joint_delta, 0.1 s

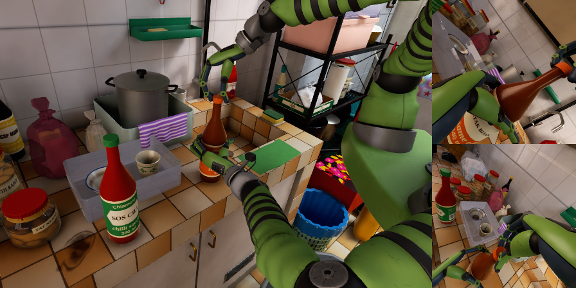R joints -78 68 -90 121 -97 -37 133, 585 -136 300, 0 1 -100, 99 -14 -1, 27, tips 13 19 147, 24 62 144, 6 60 143. L joints 34 92 44 110 -52 -41 34, 578 -147 145, 4 -100 0, -100 -4 0, 84, tips 15 9 145, 23 -89 144, 6 -89 144. Torso joints 581. Camera 571 583 607, 1 -84 -55, -99 -7 9

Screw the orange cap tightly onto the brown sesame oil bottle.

R484630448469382449838485t504519500i498486495m500495498 L499499500501503499498485t501486503i499512499m500506499
